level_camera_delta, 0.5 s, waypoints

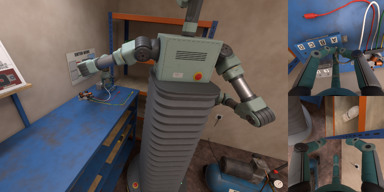R 519 589 906, -30 80 52, 68 -21 71, 59, tips 0 -38 146, 32 19 147, -32 19 147. L -293 513 1047, 0 100 0, 2 0 -100, 5, tips 0 9 146, 8 -5 146, -10 -7 146. Base. Camera 1427, 4 48 87, 100 -9 0

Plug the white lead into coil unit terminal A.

R499501501500500500501t500498500i501500500m499500500 L502518498500500500530t500471479i467520468m535522467 B500499500
